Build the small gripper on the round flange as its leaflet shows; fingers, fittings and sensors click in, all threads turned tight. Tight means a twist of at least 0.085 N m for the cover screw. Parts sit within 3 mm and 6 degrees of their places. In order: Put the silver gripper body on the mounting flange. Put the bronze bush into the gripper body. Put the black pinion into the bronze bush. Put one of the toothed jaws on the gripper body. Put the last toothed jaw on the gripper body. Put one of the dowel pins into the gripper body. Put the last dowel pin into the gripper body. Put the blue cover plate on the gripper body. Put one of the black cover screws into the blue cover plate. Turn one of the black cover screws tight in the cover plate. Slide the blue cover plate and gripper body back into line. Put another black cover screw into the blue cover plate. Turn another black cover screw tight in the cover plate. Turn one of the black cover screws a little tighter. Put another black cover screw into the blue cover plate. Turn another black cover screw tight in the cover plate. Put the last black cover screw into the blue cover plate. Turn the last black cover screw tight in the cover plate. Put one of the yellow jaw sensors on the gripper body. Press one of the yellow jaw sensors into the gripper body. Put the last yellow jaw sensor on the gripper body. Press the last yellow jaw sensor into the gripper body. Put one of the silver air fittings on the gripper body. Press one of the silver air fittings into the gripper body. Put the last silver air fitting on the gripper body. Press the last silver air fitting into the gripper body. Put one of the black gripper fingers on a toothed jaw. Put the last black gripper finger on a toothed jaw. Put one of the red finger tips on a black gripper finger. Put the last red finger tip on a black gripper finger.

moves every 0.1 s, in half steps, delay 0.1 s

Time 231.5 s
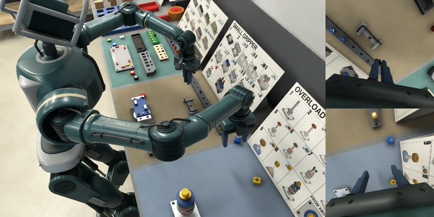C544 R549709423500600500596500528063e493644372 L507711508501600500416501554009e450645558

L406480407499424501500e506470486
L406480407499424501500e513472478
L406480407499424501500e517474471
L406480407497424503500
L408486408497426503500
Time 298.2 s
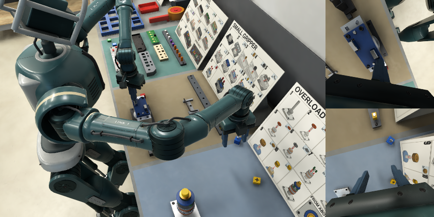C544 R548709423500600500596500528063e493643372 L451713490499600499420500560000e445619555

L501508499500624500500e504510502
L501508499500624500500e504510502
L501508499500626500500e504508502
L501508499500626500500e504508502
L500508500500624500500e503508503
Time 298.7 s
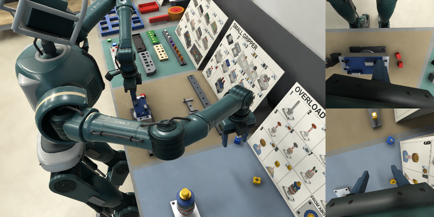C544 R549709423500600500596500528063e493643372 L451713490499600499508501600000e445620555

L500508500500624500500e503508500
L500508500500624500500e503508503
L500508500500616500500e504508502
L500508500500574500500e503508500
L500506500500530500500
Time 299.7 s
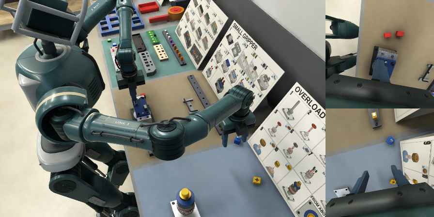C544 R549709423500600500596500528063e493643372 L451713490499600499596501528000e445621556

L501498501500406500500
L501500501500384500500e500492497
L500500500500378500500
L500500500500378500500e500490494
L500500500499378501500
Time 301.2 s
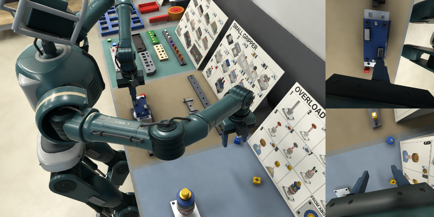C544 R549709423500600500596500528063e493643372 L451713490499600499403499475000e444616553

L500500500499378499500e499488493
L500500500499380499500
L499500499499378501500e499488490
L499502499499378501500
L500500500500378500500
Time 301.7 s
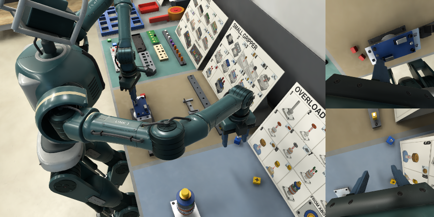C544 R549709423500600500596500528063e493643372 L451713490499600499491499400000e444612550

L500500500500380500500e498486489
L500500500500378500500
L501500499500378500500
L501500499499378501500e498484486
L500502500499386501500
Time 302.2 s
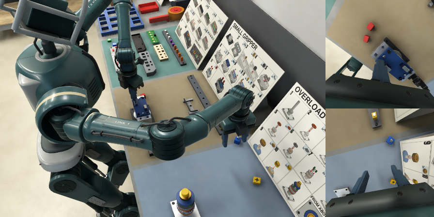C544 R549709423500600500596500528063e493643372 L451713490499600499585500447000e444609547

L500506500500428500500
L500508500500480500500
L500508500500544500500
L500506500500594500500
L500506500500620500500e505516506
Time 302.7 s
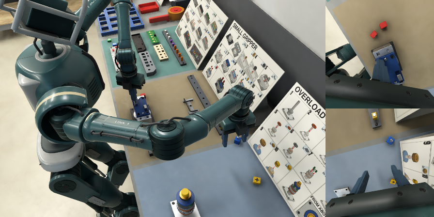C544 R548709423500600500596500528063e493643372 L451713490499600499590500456000e444608546

L500506500500624500500
L500508500500624500500
L500506500500624500500e504514507
L501506501501624499500
L501506501501624499500
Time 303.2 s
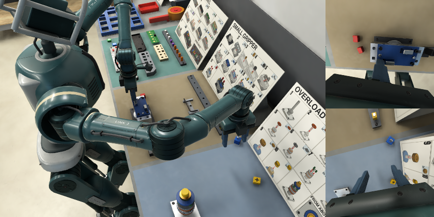C544 R548709423500600500596500528063e493643372 L451713490499600499489499401000e445612549

L501506501500624500500e502514509
L501506501500624500500
L501506501500624500500e502512506
L503508500500624500500
L503508500500624500500e504510504
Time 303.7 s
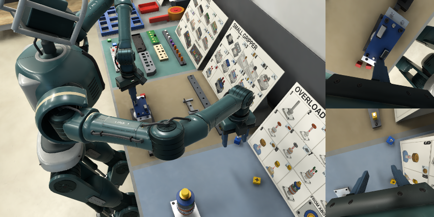C544 R548709423500600500596500528063e493643372 L451713490499600499406499465000e445615551

L503508500500624500500e504510504
L503508500500624500500e504510504
L503506500500624500500e504512504
L503506500500624500500
L503508500500624500500e504512504
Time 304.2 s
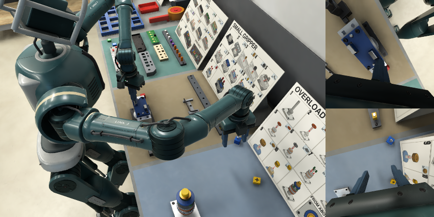C544 R549709423500600500596500528063e493643372 L451713490499600500420499560000e445616552

L503508497499624499500e503508503
L503508497500624500500e504508502
L501508499500624500500e504510502
L501506499500624500500e504510502
L501506499500624500500
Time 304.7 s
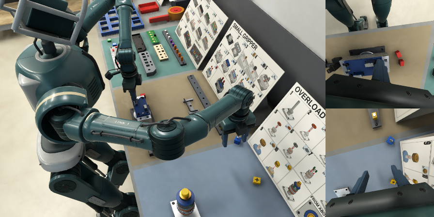C544 R549709423500600500596500528063e493643372 L451713490499600499529501596000e445618553

L501508499500624500500e504510502
L501508499500624500500e504508502
L500508497500616500500e504508502
L500508500500576500500e504508502
hold
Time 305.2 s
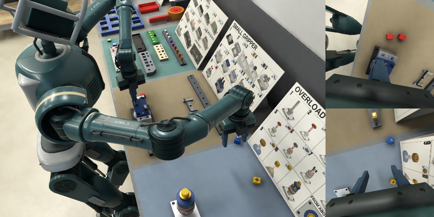C544 R549709423500600500596500528063e493643372 L451713490499600499595501530000e445619554

L500506500
hold
hold
L500502500
L500496500499494501500
L500496500499454501500
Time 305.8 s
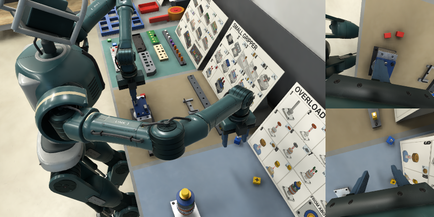C544 R549709423500600500596500528063e493643372 L451713490499600499595501530000e445619554

L501496499500408500500e497492497
L500500500500384500500
L500500500500378500500e499490493
L500500500500378500500
L500500500500378500500e500490494
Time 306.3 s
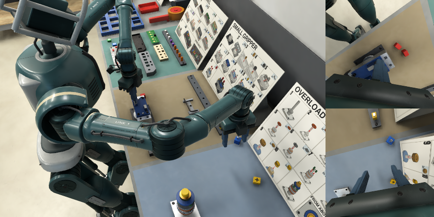C544 R549709423500600500596500528063e493643372 L451713490499600499528501596000e445617553

L500500500500380500500
L500500500500380500500e499490496
L500500500499378499500
L500500500499378499500e498488494
L499500501499380501500
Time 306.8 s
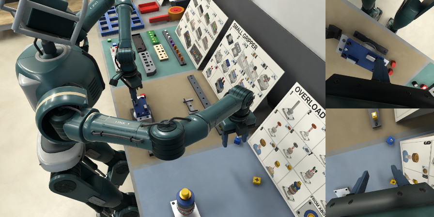C544 R549709423500600500596500528063e493643372 L451713490500600499427500568000e445615552

L500500500499380501500e499488493
L500502500500378500500
L500500500500378500500e499486490
L500500500500378500500
L500500500500378500500e498486491
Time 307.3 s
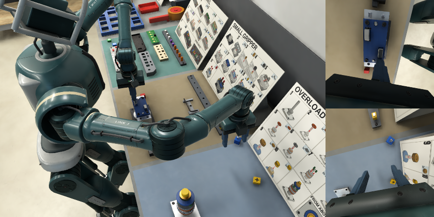C544 R549709423500600500596500528063e493643372 L451713490499600499406499465000e444612550

L500500500500378500500
L500500500500380500500e498484489
L499500499499380499500
L499500499499380499500e498484486
L500500500499378501500
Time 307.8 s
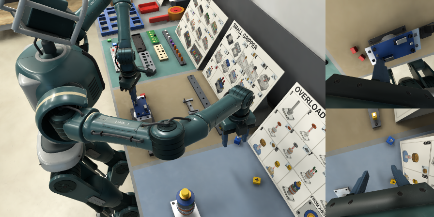C544 R549709423500600500596500528063e493643372 L451713490500600499489499401000e444608546

L500500500499378501500e498482483
L500500500500378500500
L500500500500378500500
L500500500499378501500e496480477
L500502500499388501500
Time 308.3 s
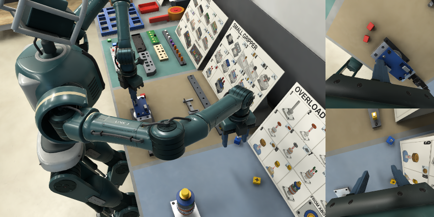C544 R549709423500600500596500528063e493643372 L451713490499600499585500447000e443603542

L501506499500428500500
L500510500500480500500
L500508500500544500500
L500506500500594500500
L500506500500620500500
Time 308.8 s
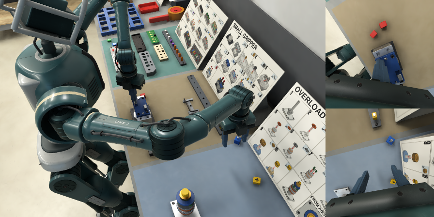C544 R549709423500600500596500528063e493643372 L451713490499600499590500455000e443602540

L501506501501626499500
L501506501501624499500e505518512
L501506501500624500500
L501506501500624500500
L501506501500624500500e505516512
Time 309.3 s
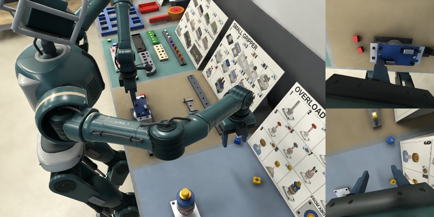C544 R548709423500600500596500528063e493643372 L451714490499600499489499401000e444608546

L503506500501624499500
L503506500500624500500
L503506500500626500500e504516510
L503506500499624499500
L503506500499626499500e502512506
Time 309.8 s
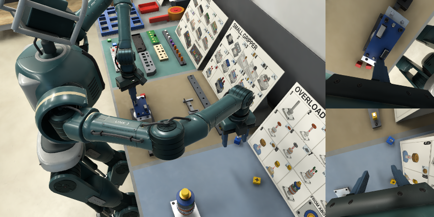C544 R548709423500600500596500528063e493643372 L451714490499600499406499466000e445611549

L504506499500624500500
L504506499500624500500
L504506499500624500500e504514507
L501506499500624500500
L501506499500624500500e504510504
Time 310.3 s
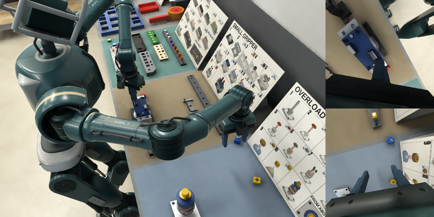C544 R548709423500600500596500528063e493643372 L451714490499600500428499569000e445614550

L501506499499626499500
L501506499499624499500e503510503
L501506499500624500500
L501508499500624500500
L501508499500624500500e504510502
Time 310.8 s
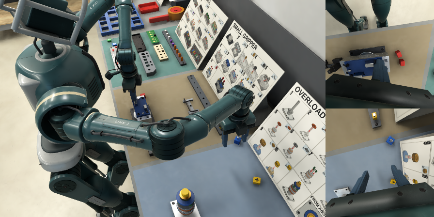C544 R549709423500600500596500528063e493643372 L451714490499600499531501595000e445616552

L501508499500624500500e504506499
L501506499500624500500e504508502
L500508500500616500500
L501508501500574500500
hold
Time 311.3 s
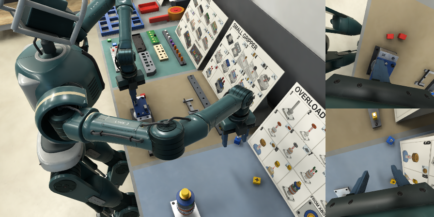C544 R548709423500600500596500528063e493643372 L451714490499600499596502528000e445617553

hold
hold
L503502500
L503496500499494499500
L503496500499462499500
L500498500500424500500e498490494
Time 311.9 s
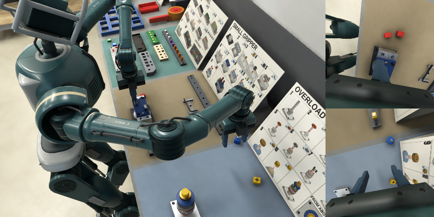C544 R549709423500600500596500528063e493643372 L451713490499600499593501537000e445617553

L500500500500406500500
L501498501500404500500
L501498501500402500500e499490496
L500500500500402500500
L500502500500402500500
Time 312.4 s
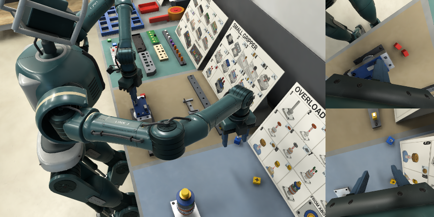C544 R549709423500600500596500528063e493643372 L451713490499600499540501592000e445615552

L500502500500408500500e500492494
L500506500500442500500
L500510500500486500500
L500508500500536500500
L500506500500576500500e503508503
